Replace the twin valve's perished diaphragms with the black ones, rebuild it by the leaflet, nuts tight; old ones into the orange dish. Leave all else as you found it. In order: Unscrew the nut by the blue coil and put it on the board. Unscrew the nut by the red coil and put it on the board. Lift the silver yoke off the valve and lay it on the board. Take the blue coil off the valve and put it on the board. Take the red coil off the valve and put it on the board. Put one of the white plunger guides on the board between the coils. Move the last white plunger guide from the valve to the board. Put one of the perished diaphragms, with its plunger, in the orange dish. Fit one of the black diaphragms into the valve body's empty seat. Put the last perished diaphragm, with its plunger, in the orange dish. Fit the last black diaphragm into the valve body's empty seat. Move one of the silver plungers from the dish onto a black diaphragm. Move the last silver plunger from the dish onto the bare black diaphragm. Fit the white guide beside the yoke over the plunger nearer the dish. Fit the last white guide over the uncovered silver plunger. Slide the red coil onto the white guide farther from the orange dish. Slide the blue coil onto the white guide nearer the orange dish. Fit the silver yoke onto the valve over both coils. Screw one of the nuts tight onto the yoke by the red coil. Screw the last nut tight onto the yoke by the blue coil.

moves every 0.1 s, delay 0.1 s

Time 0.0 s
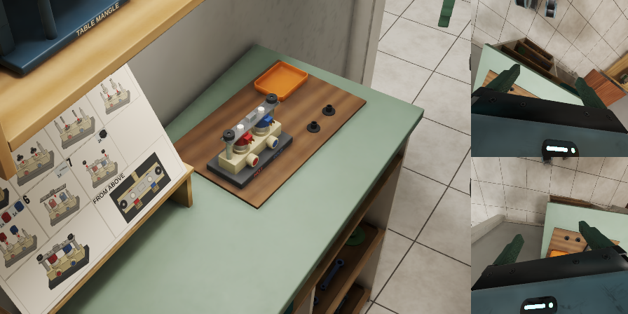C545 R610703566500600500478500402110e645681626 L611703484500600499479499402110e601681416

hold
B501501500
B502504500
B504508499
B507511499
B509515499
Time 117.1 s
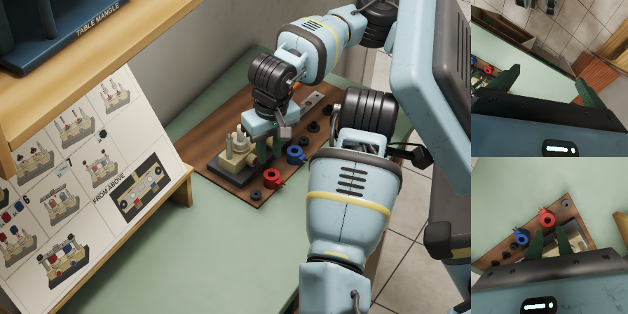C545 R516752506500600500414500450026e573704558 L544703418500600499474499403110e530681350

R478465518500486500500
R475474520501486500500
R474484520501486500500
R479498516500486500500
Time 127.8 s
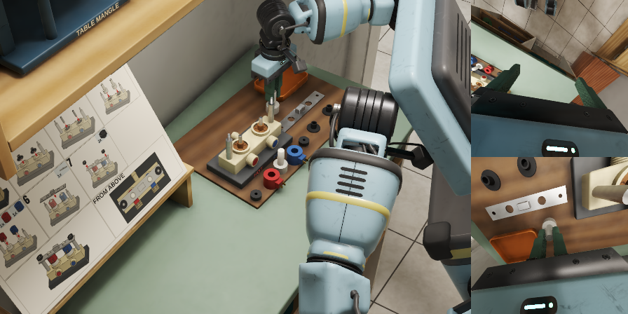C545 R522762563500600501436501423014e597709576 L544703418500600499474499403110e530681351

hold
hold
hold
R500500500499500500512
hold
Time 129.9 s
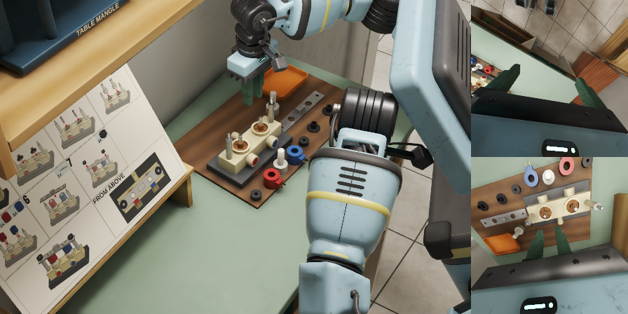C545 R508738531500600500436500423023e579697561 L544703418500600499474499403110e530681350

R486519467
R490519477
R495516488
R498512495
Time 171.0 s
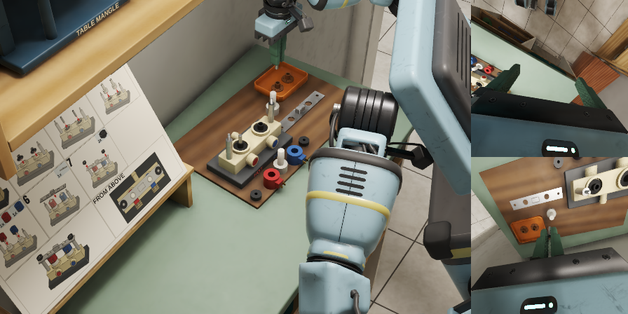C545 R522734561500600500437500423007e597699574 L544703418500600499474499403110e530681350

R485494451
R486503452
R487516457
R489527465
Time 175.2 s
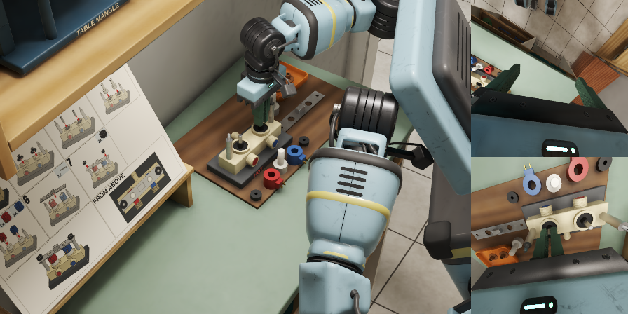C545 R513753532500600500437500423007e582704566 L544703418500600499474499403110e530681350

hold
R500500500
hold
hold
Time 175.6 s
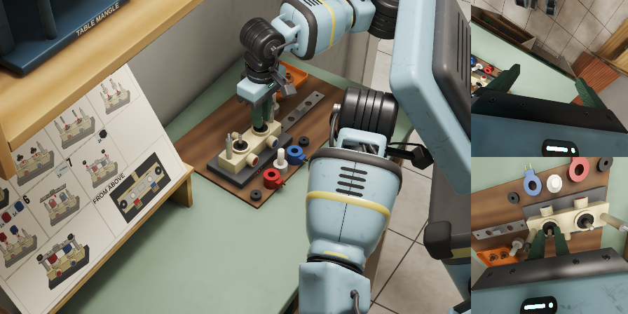C545 R514753532501600500437501423019e582704565 L544703418500600499474499403110e530681350

R500497500
R500494500500500501507
R500485500
R500475502500500500500
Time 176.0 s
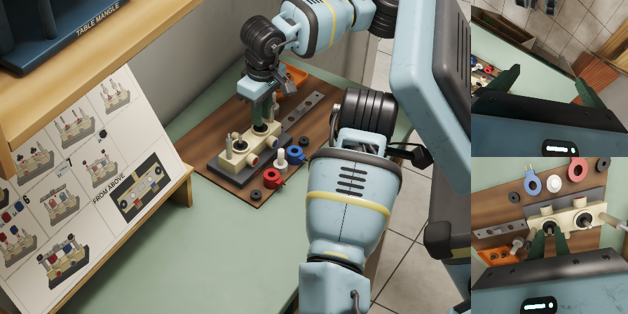C545 R514751532500600500437500423026e582703565 L544703418500600499474499403110e530681350

R501464506
R503458512
R506468526
R510486540e517494511
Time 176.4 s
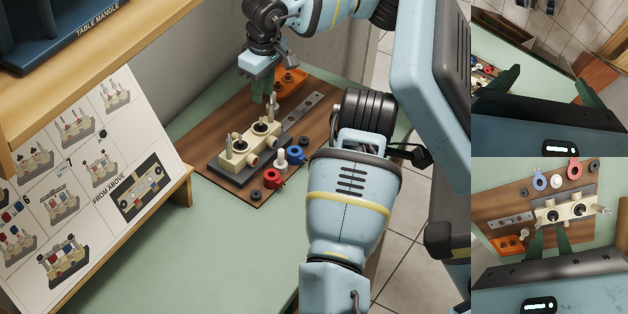C545 R514735536500600500437500423026e583698565 L544703417500600499474499403110e530681350

R511510545
R511527543
R509537537
R507539531
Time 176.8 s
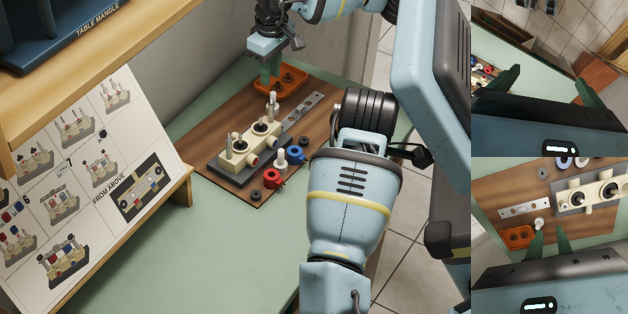C545 R519741555501600500437500423026e591700571 L544703418500600499474499403110e530681350

R505535522
R504528514
R502518506
R501511501
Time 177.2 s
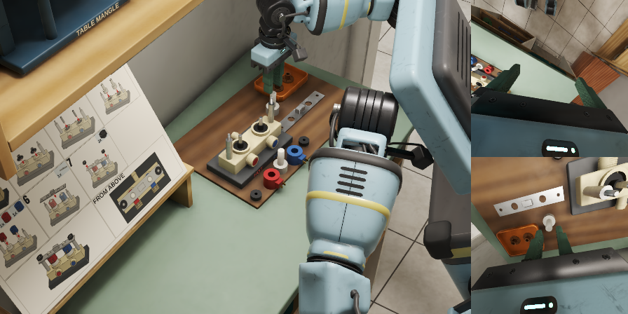C545 R522755563501600500437500423026e596707575 L544703418500600499474499403110e530681350

R500505500
hold
hold
R500501500
R500503500
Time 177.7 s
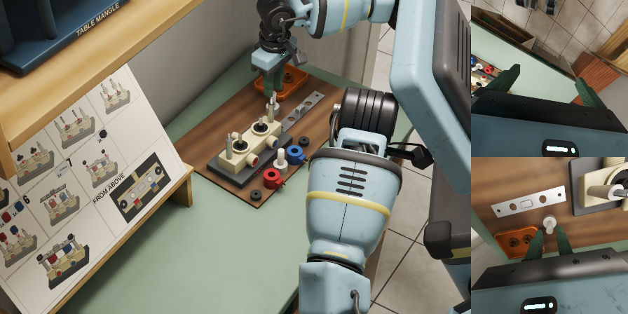C545 R522757563501600500437501423026e597708575 L544703418500600499474499403110e530681350

R500509500
R500514500
R500513500
R500509500
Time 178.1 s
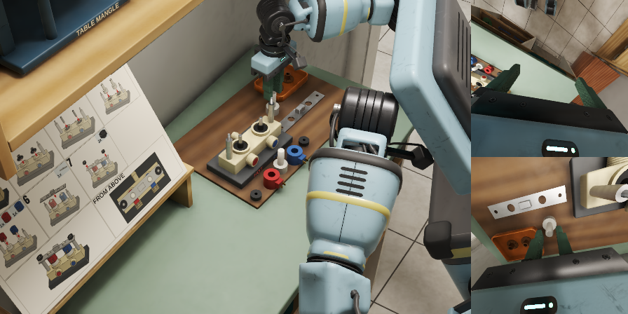C545 R522760563501600500437501423026e597709576 L544703418500600499474499403110e530681350

R500505500
hold
hold
R500500500500500500485
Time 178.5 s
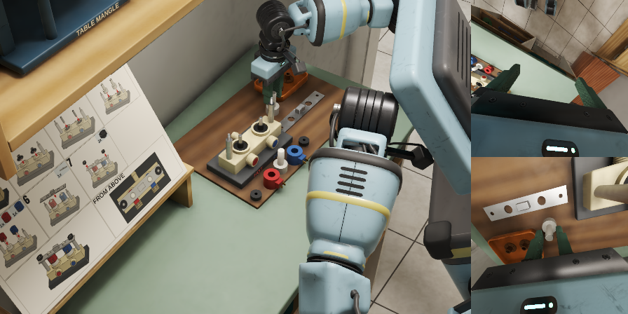C545 R522763563501600500437501423026e597710576 L544703418500600499474499403110e530681350

hold
hold
hold
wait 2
R500498500
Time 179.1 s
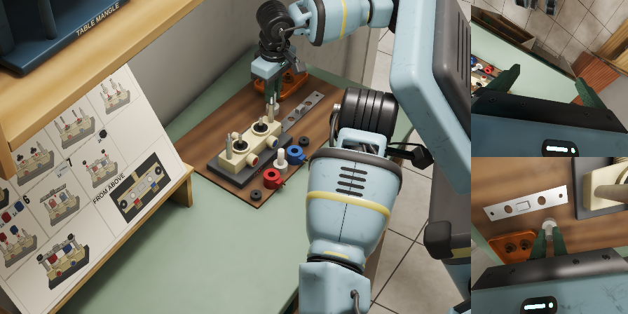C545 R522763563501600500437501423014e597710576 L544703418500600499474499403110e530681350

R500495500
R500487500e500492500
R500480499e500488498
R499470496
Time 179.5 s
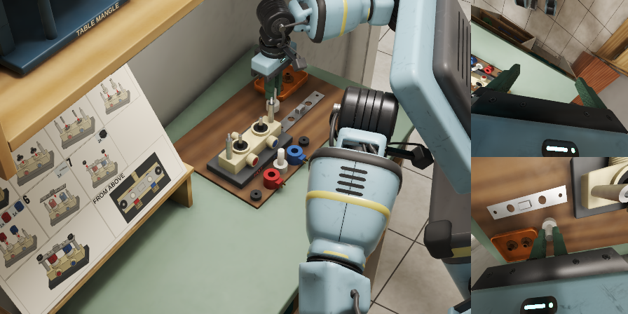C545 R522759563501600500437501423014e597709576 L544703418500600499474499403110e530681350

R499463493
R496456488
R495456483
R494458477
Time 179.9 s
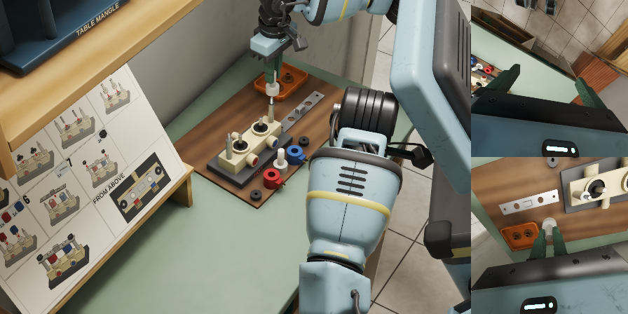C545 R521742559500600500437500423014e595703574 L544703418500600499474499403110e530681350

R492463470
R490471464
R490482460e480485482
R490498460e483492485
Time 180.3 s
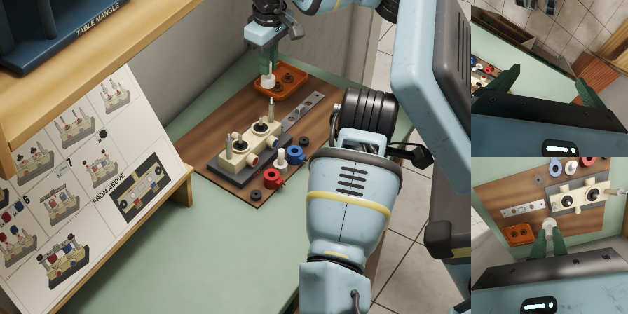C545 R517728546501600500437500423014e588696568 L544703418500600499474499403110e530681350

R491513464e485501489
R494522477e490507495
R497524489
R499518497499499500500
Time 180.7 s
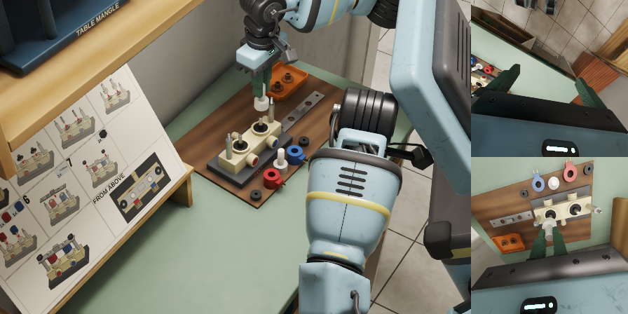C545 R513735532501600500437501423014e581696563 L544703418500600499474499403110e530681350

R500512500
R500506500
R500504500
hold
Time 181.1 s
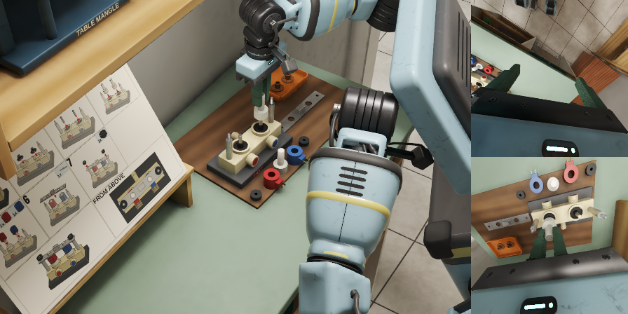C545 R513738532501600500437500422014e581698564 L544703418500600499474499403110e530681350

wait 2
R500500500
R500501500
R500502500
R500504501
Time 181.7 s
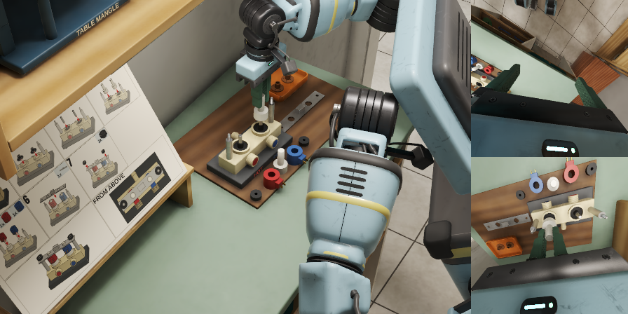C545 R513739532501600500437500422014e581698564 L544703418500600499474499403110e530681350

R500505501
R500505500
R500505499
R501506500
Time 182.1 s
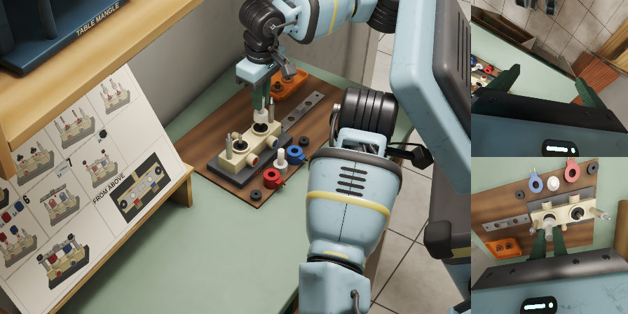C545 R513741532501600500437500422014e581699564 L544703418500600499474499403110e530681350

R501506500
R500506500
R499506500
R500505500
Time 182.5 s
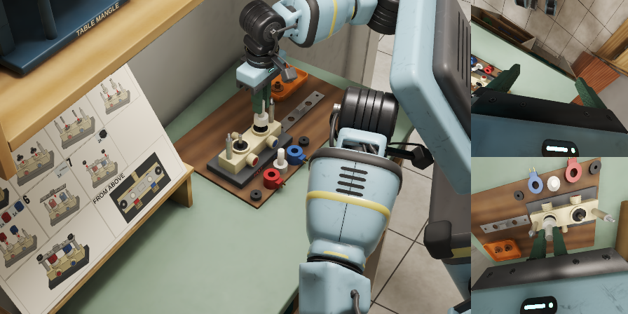C545 R513744532501600500437500422014e581700564 L544703418500600499474499403110e530681350

R500505499
R500505500
R500506500
R500506500
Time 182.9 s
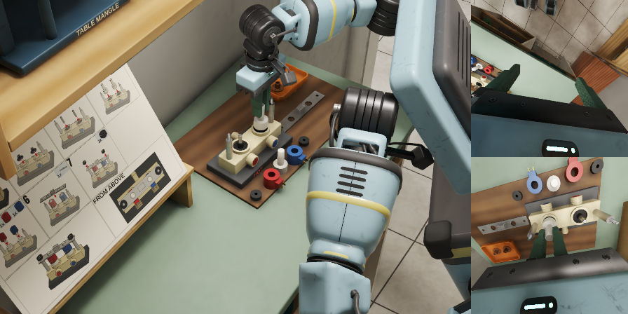C545 R513746532501600500437500422014e581701565 L544703418500600499474499403110e530681350

R500506500
R500505500
hold
hold
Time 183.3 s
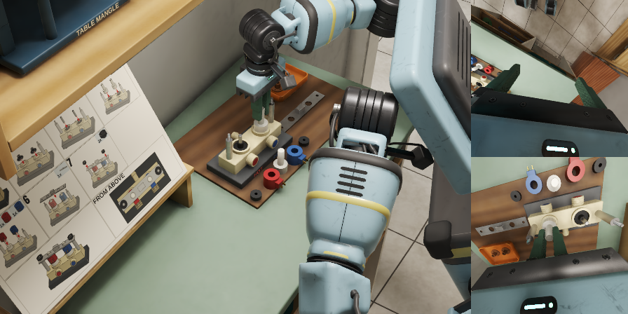C545 R513748532501600500437500422014e581702565 L544703418500600499474499403110e530681350

R500500500500500500512
hold
hold
hold
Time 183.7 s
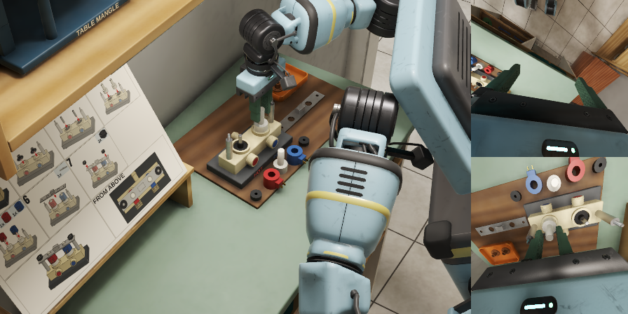C545 R513748532501600500437500422026e581702565 L544703418500600499474499403110e530681350

hold
R500495500
R500489499
R502479496
R505472492e501484496
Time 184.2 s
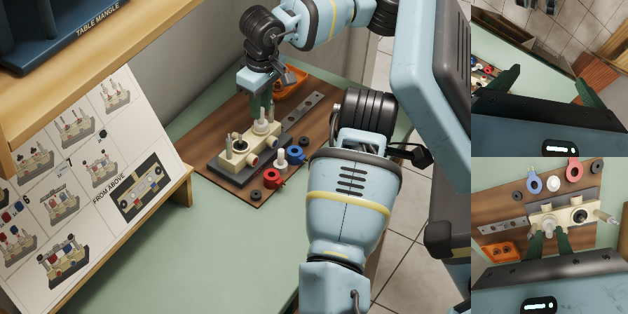C545 R513745532501600500437500422026e581701565 L544703418500600499474499403110e530681350

R512483482
R520503470
R520523468
R517534473
